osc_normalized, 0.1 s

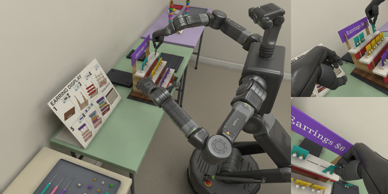R 628 -69 261, 16 1 -99, 99 -5 16, 0, tips 15 40 124, 17 52 126, 7 45 63, -10 43 56, -22 41 51. L 509 292 224, 30 -48 -82, -78 37 -50, 30, tips 15 -25 125, 21 -70 126, 4 -69 125, -13 -70 121, -28 -72 109. Base. Camera 106 1131 977, 34 -68 -66, -89 -45 0

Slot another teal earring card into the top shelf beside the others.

[0.027, 0.096, -0.011, 0.000, 0.000, 0.000, 1.00, 0.000, 0.000, 0.000, 0.000, 0.000, 0.000, 0.000, 0.000, 0.000, 0.000, 0.000, 0.000, 0.000, 0.000, 0.000, 0.000, 0.000, 0.000, 0.000, 0.000, 0.000, 0.36, 0.000, 0.000, 0.000, 0.000, 0.000, 0.000, 0.000, 0.000, 0.000, 0.000, 0.000, 0.000, 0.000, 0.000, 0.000, 0.000, 0.000, 0.000]
